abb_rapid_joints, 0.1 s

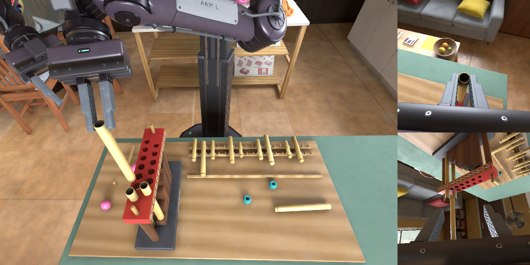R joints 97 54 -109 93 -31 29 67, 582 -121 369, 20 74 -64, -97 26 0, 64. L joints 55 7 -45 80 -33 -99 -83, 679 69 425, 66 39 -64, 51 -86 0, 17. Torso joints 910. Base. Camera 831 310 662, -59 -28 -76, -37 93 -5
T_ROB_R: MoveAbsJ [96.8,54.2,-109.3,93.0,-30.9,29.4,66.9], vmax, fine, tool0;
T_ROB_R: g_MoveTo 63.8;
T_ROB_L: MoveAbsJ [55.5,7.0,-45.3,80.3,-33.1,-99.2,-83.0], vmax, fine, tool0;
T_ROB_L: g_MoveTo 16.6;
Set_torso [909.9];
Set_base [0.0,0.0,0.0];

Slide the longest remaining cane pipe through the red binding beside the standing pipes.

T_ROB_L: MoveAbsJ [55.0,7.5,-45.8,79.8,-32.9,-98.0,-82.4], vmax, fine, tool0;
T_ROB_L: g_MoveTo 0.1;
Set_base [-0.1,-0.1,0.0];
